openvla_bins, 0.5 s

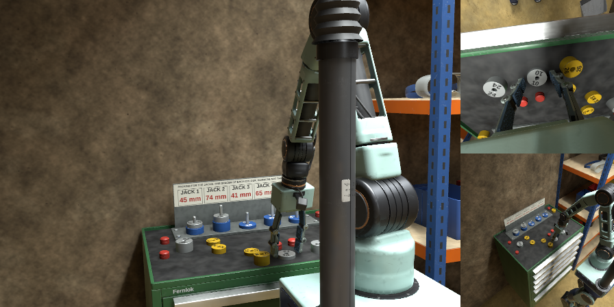R 154 253 1169, -5 95 32, -92 8 -38, 62. Base. Camera 440, -3 -99 -13

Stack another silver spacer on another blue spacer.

128 132 129 128 128 128 71 128 128 128
